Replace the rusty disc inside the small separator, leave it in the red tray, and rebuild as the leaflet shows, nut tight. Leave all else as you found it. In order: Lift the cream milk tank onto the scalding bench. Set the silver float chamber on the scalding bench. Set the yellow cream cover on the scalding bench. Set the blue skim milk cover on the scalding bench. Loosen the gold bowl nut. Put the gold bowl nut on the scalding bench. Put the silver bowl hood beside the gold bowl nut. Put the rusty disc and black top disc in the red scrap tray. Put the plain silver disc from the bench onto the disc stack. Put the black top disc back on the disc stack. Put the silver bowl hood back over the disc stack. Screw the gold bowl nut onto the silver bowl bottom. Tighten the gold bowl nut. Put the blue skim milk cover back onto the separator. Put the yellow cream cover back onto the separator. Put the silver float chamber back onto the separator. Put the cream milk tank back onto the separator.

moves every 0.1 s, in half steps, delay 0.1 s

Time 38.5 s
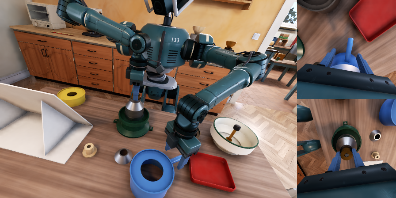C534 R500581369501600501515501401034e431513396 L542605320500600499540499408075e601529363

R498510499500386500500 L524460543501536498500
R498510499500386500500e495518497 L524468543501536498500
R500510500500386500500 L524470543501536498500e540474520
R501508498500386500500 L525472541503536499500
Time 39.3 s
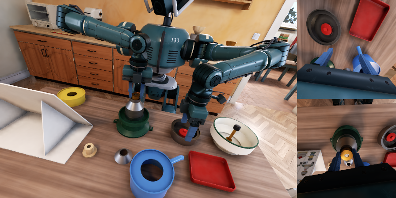C534 R500581370501600501597499523034e429521394 L552589338499600499487499401082e619520371

R504506498500386500500 L524470543501536498500
R503504499501386498500e499512497 L525470544501536498500
R503504499501386498500 L527472543503536499500
R504504501500384500500 L524470543503538499500
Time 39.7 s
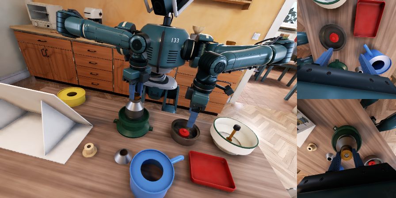C534 R499581369501600501548499588034e428523394 L557583348500600499461499408082e627519376

R504502501501386498500 L524470543500536500500
R504502501501384498500 L525470544500536500500e531490529
R504502501501386498500 L525470541500536500500
R504502501501386498500 L522472542503536499500
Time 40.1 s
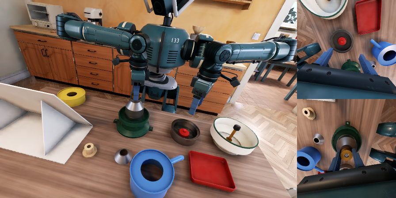C534 R499581369501600501467500595034e428527393 L562576357500600499437499422082e634517382

R503500502501384498500 L523472540503534499500
R503500502500386500500e501506498 L519478532500526500500
R505500503500386500500 L515484525500526500500
R503498502500386500500 L507492515501554498500
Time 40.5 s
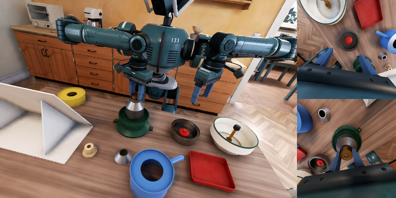C534 R500581369501600500408501539034e428529393 L566571364500600499421499439082e638518387

R502498504501386498500 L502498504501588498500e501504498
R502498504501384498500 L500500500500604500500
R503496502500394500500 L500500500500600500500
R502498501502432501500 L500500500500564500500
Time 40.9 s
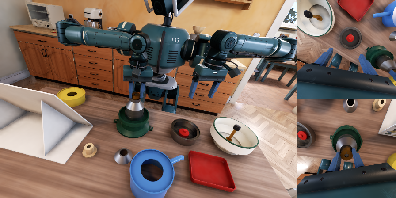C534 R500581369501600500409501459034e428532392 L567570365500600500400500497082e639520387

R501498503501474498500 L500500500500524500500
R501496503500494500500
hold
hold
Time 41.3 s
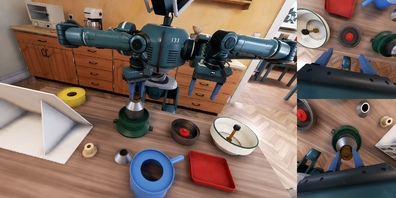C534 R500581369501600500419501441034e428532392 L567570365500600500401500517082e639520386

R502498501501500498512
hold
hold
hold
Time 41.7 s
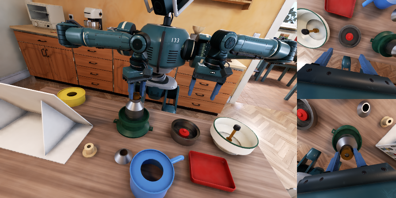C534 R500580369502600501419502441046e428532392 L567570366500600500401500516082e639520386

R500500500500508500500
R500500500500546500500
R500500500500586500500e502488501
R498500499502606501500
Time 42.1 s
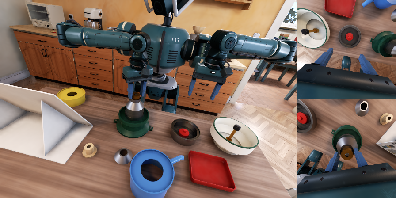C534 R500580369502600501408502461046e428531392 L567570366500600500401500516082e639520386

R497500501502612501500
R500500500500610500500e501484503
R500500500500610500500
R500498500500612500500
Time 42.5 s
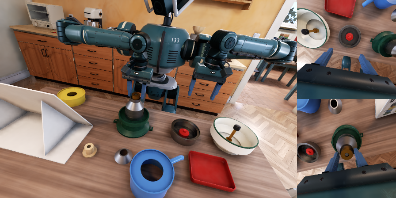C534 R500580369501600501408501540046e428528393 L567570366500600500401500516082e639520386

R500500500500612500500
R500500500500610500500
R500500500500610500500e501484503
R500500500500612500500
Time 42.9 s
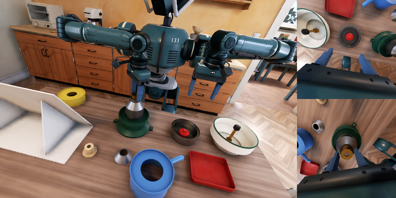C534 R500580369501600501467500595046e428526393 L567570366500600500401500516082e639520386

R500500500500612500500
R500500500500612500500e503484502
R500500500500610500500
R500500500500610500500
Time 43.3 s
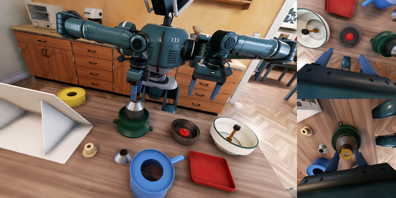C534 R500580369501600501548499588046e429522394 L567570366500600500401500516082e639520386

R500500500500612500500e502482504
R500500500500612500500
R500498500500612500500
R499500502500612500500
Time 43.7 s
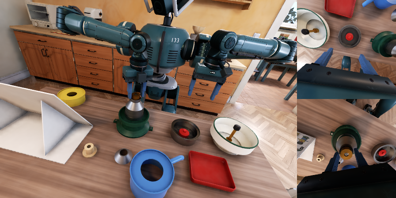C534 R500580369501600501597499525046e429519394 L567570366500600500401500516082e639520386

R500500500500610500500e504478505
R500500500500610500500
R500498500500610500500
R500500500500612500500
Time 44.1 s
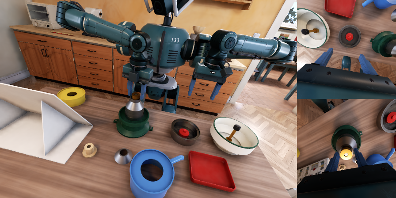C534 R500580369501600501584499446046e430515395 L567570366500600500401500516082e639520386

R500500500500612500500e507474507
R500500500500614500500
R500498500500604500500
R498500499501564498500
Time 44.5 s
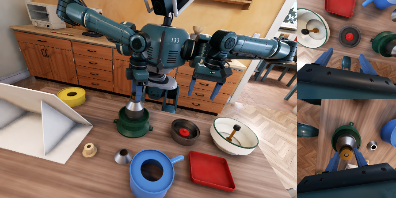C534 R500580369501600500509500400046e431510397 L567570366500600500401500516082e639520386

hold
R500500500500504500500
R502498501500500500460
R500500500500498500460
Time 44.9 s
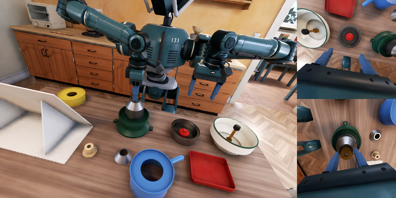C534 R500580369501600501498501400046e431510397 L567570366500600500401500516082e639520386

R500500500500500500460
R500500500500500500463
hold
hold
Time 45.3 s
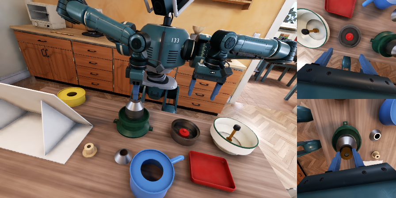C534 R500580369501600501498501400035e431510397 L567570366500600500401500516082e639520386

R500500500500492500500
R500500500500454500500
R500500500500414500500
R500500500500394500500
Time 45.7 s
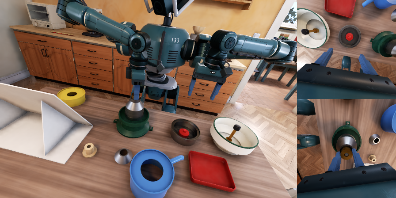C534 R500580369501600501530501405035e431512396 L567570366500600500401500516082e639520386

R500500500500388500500
R501500498500388500500
R501500498500390500500e498512496
R501500498498388499500
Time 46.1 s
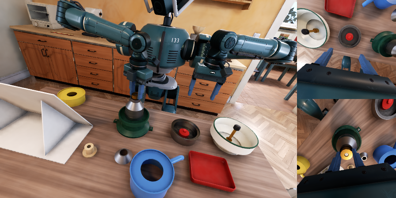C534 R500580369501600501591500457035e430516395 L567570366500600500401500516082e639520386

R502500501498388499500
R502500501498388499500
R502500501500388500500
R502500501500388500500
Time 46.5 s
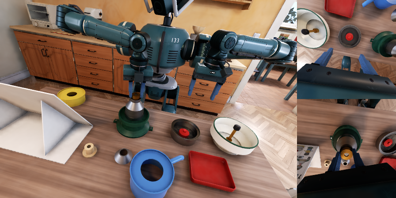C534 R500580369501600501593499537035e429520394 L567570366500600500401500516082e639520386

R502500501500388500500
R502500501500388500500e499512497
R502500501500388500500
R502500501500388500500
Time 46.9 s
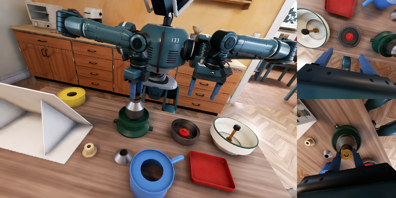C534 R500580369501600501536499593035e428523394 L567570366500600500401500516082e639520386

R502500501500388500500
R502500501500388500500
R502500501501388498500e498510499
R502500501501388498500
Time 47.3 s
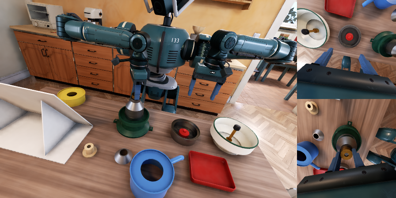C534 R500580369501600501455500589035e428526393 L567570365500600500401500516082e639520386

R502500501500390500500
R502500501500388500500
R502500501500386500500
R502500501500388500500
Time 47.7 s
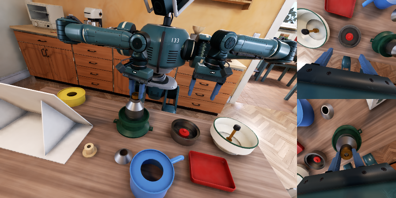C534 R500580369501600501404501528035e428530392 L567570365500600500401500516082e639520386

R502500501500388500500e501506498
R502500501500388500500
R502500501500396500500
R502502501500434500500
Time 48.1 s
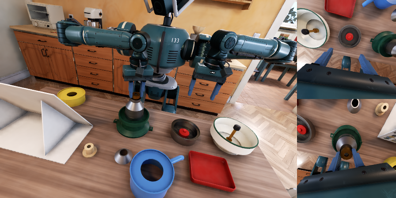C534 R500580369501600501413501450035e428531392 L567570365500600500401500516082e639520386

hold
hold
hold
R502502501500500500511
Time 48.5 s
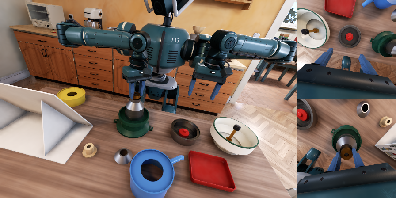C534 R500580369501600501419501441035e428532392 L567570366500600500401500516082e639520386

hold
hold
hold
R500500500500526500500
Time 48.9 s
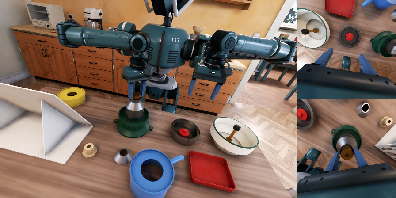C534 R500580369501600501419501441046e428532392 L567570366500600500401500516082e639520386

R500498500500568500500
R500498500500600500500e498484503
R500500500500610500500
R500500500500612500500
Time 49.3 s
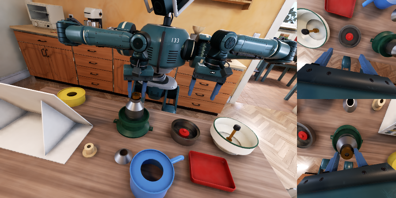C534 R500580369501600501400501501046e428530392 L567570366500600500401500516082e639520386

R500500500501612498500
R500500500501612498500
R498500499500612500500e501484503
R498500499500610500500
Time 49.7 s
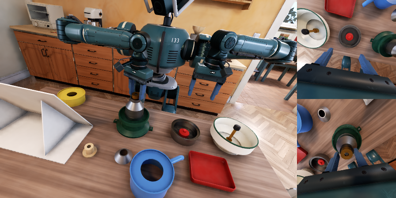C534 R500580369501600501433500574046e428528393 L567570366500600500401500516082e639520386

R500500500500610500500
R499500502500610500500
R500500500500610500500e503484502
R500500500500612500500
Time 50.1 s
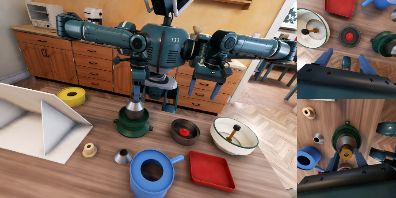C534 R500580369501600501508499600046e428525393 L567570366500600500401500516082e639520386

R500500500500612500500
R500500500500612500500e502482504
R500500500500610500500
R500498500500610500500
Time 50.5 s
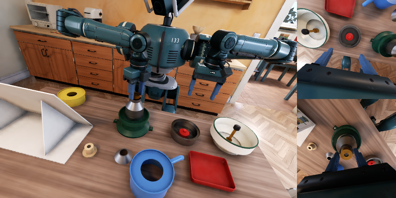C534 R500580369501600501579499562046e429521394 L567570366500600500401500516082e639520386

R500500500500612500500
R500500500501612498500e504478505
R500500500501610498500
R500498500500612500500
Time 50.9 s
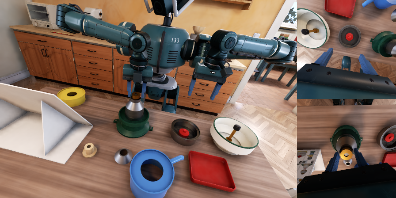C534 R500580369502600501599499484046e429517395 L567570366500600500401500516082e639520386

R500500500500610500500
R500500500500612500500
R500500500502612501500e509476504
R500500500502612501500
